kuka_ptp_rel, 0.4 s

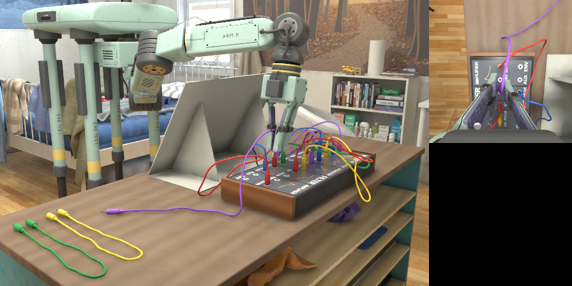R joints 40 115 -99 59 106 -99 107, 845 -148 138, -1 -18 -98, -100 1 0, 10. Torso joints 600. Base. Camera 1338 -927 368, -64 73 -24, 76 65 0

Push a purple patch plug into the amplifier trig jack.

PTP_REL {A1 0.78, A2 -1.52, A3 -0.69, A4 2.54, A5 -0.78, A6 2.15, A7 1.55}
GRIP(5.7)
